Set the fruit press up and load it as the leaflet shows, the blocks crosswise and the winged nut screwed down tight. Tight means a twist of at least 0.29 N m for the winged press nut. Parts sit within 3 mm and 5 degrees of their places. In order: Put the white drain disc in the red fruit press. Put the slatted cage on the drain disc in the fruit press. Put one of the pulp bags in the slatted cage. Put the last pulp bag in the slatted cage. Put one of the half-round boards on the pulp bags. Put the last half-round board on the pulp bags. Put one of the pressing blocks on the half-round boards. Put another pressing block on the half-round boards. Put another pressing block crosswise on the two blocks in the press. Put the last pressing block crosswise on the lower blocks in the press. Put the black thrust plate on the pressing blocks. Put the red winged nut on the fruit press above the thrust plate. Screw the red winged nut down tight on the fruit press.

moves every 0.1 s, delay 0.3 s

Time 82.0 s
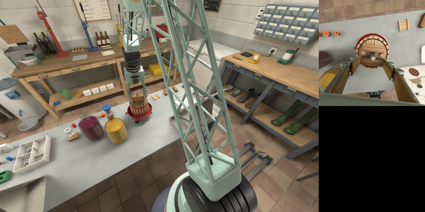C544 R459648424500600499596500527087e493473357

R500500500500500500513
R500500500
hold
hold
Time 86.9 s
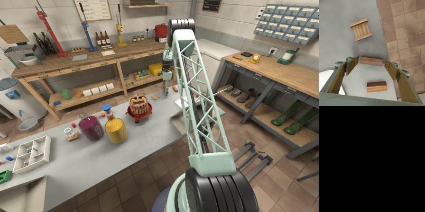C544 R515692510500600500486500599108e525536416

hold
hold
hold
hold
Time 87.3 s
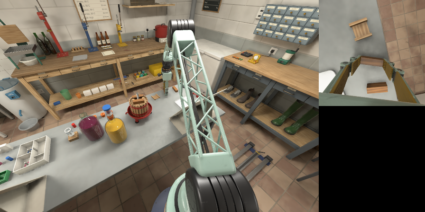C544 R515692510500600500486500599087e525537416

R500490500
R499477499
R496461495500499500500
R493454490
R488451482499498499500
R484453476
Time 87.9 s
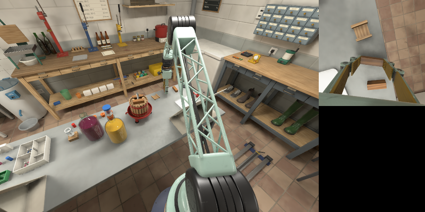C544 R515686510500600501485499599087e525533415

R480458471498498500500
R478462467
R476465465497499500500
R475467463497498500500
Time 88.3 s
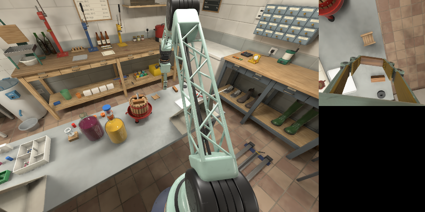C544 R509666501500600503483498599087e522516405

R474470462
R473472461497498500500
R472474460
R472475459497498500500
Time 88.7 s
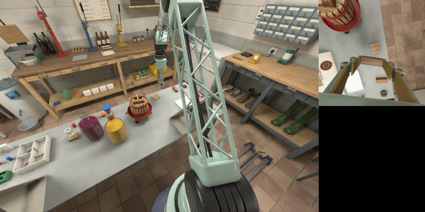C544 R499651486500600502480498598087e517498392

R472477459
R472478459498498500500
R471480458498498500500
R470481457
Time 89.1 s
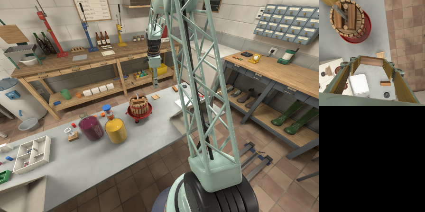C544 R487639469500600502478498598087e511485378

R471483457497498501500
R472485457
R474488462497498501500
R478492468
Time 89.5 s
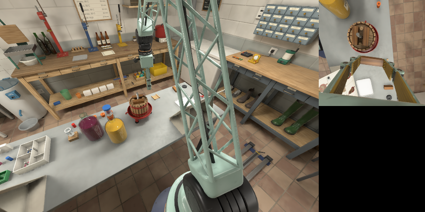C544 R475631450501600502476498597087e506473363

R485497478498499500500
R490501486
hold
R499501499
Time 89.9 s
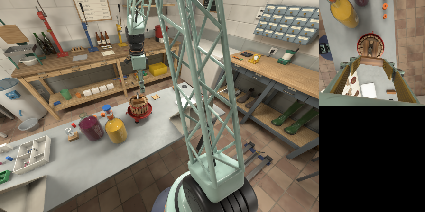C544 R465626435500600501474499596087e502466352

hold
hold
hold
hold
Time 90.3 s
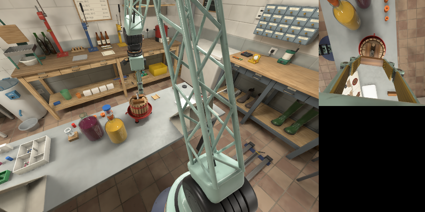C544 R463627432500600500473500596087e501466350

hold
R499506500
R499512500
R499516500500501500500
R500516499
R500517500
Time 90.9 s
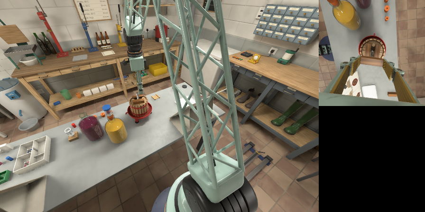C544 R463628432500600500473500596087e500466351

R500517500
R500516499
R500516499
R500514500
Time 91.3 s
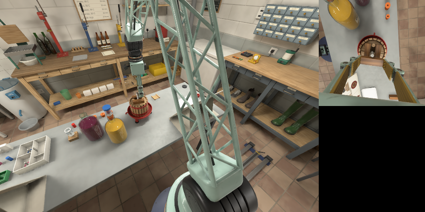C544 R463636433500600500474500597087e499469355

R500510500
R500504500
R500501500500500500514
R500500500500500500513
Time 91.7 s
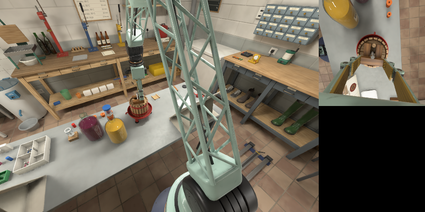C544 R463642432500600500474500597087e497472358

hold
hold
hold
hold
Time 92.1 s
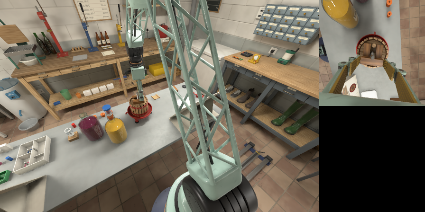C544 R463643432500600500474500597099e497473359

R503491504
R508481509500499500500
R518478520
R528482530500499500500
R534490538499499500500
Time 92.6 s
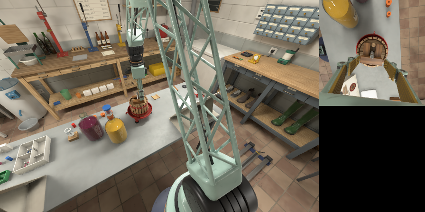C544 R464640433500600500474500597100e497472358

R536495540500499500500
R535501541
R536503540501499499508
R536506540501498499500
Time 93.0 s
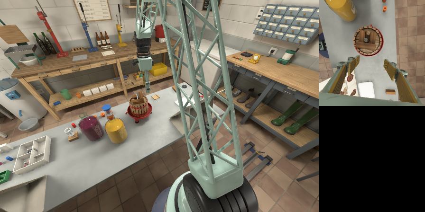C544 R475633447499600499472501596100e505472361

R536509540
R536511540501499499500
R536512540502499499500
R535513540502499499500
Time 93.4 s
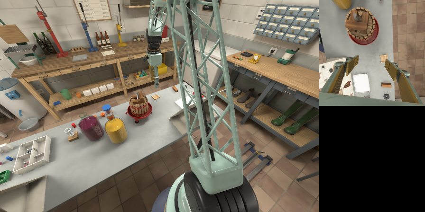C544 R491635464499600498470501595108e513479372

R535515539502499499500
R534518539502499499500
R534519538
R533520538502499499500
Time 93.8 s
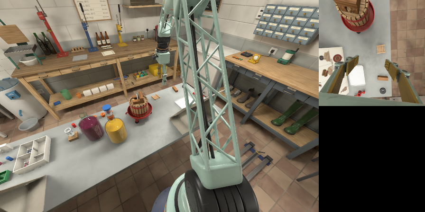C544 R506639482499600498468502595108e520489384

R533523538502498499500
R532525537
R532527536503499499500
R530531534
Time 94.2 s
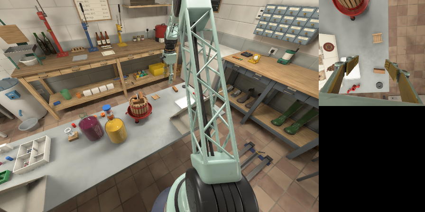C544 R520647498499600497467502594108e528502397

R529534533503499499500
R525538529
R522541525503499500500
R516540519503499500500
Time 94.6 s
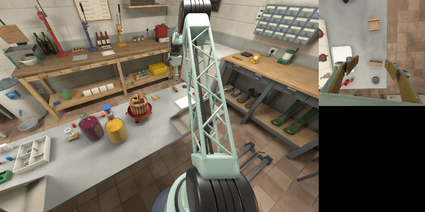C544 R534659513500600498465502594108e535520408

R510536512
R504527506502499499500
R502518503
R500508500
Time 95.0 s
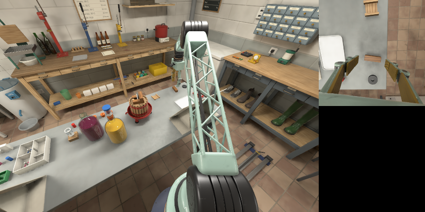C544 R542675523499600498463502593108e541538417

hold
R499500500
hold
hold
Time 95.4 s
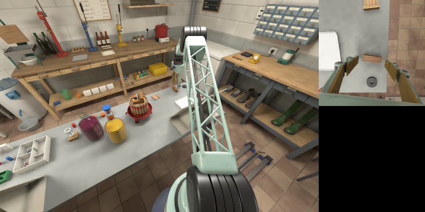C544 R543682524500600499463501593108e542544420

hold
hold
R500508500
R500515500501500500500
R501521501
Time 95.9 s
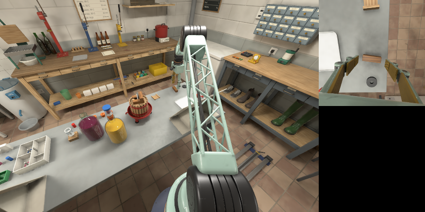C544 R543682524500600499463500593108e542543420

R501519500
R500516500
R499510500500500500464
R500505500
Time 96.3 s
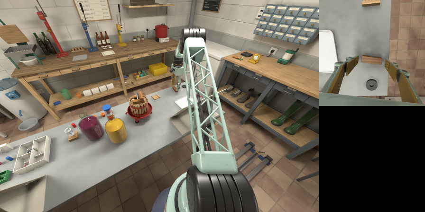C544 R543688524500600500463500593108e542546421

R500503500
R500501500
hold
hold
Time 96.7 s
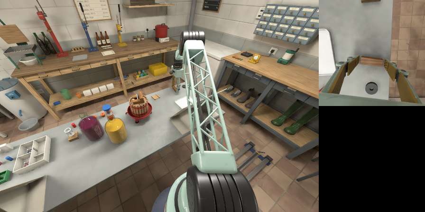C544 R543693524500600500463500593096e542550422

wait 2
R500489500
R499477499
R495461494
R489455488500501500500
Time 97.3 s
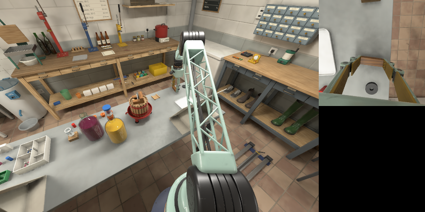C544 R543693524500600500463500593087e542550422

R481453481
R476457476498501500500
R472462471497501500500
R470464469497501500500
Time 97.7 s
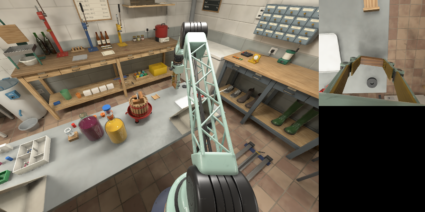C544 R541678522500600502463498593087e540537417

R468467468498501500500
R466471467
R466473465497501500500
R465474465
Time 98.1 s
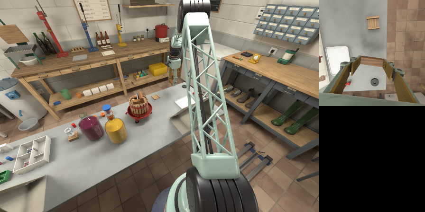C544 R529661510500600502465498594087e534517407

R465476465497501501500
R465477464498502501500
R464479463
R463479463
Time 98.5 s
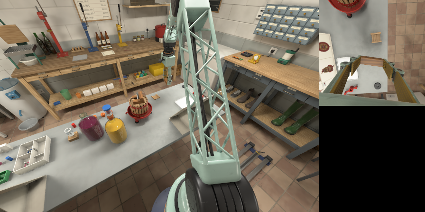C544 R515649495501600502466498594087e525500395

R463480463497501500500
R463481463
R463483463497501501500
R463484462498501501500
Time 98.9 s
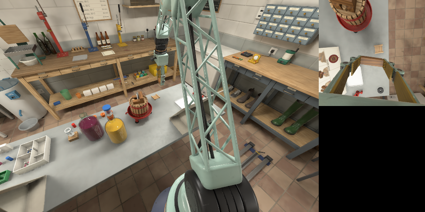C544 R500640479500600503468498595087e517487382

R463485462498501501500
R462485462
R462487462498501500500
R462488461
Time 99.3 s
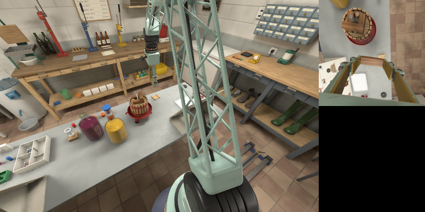C544 R484632463500600502470499595087e510478370

R461490461498501501500
R462493462
R467497467498501501500
R472501472
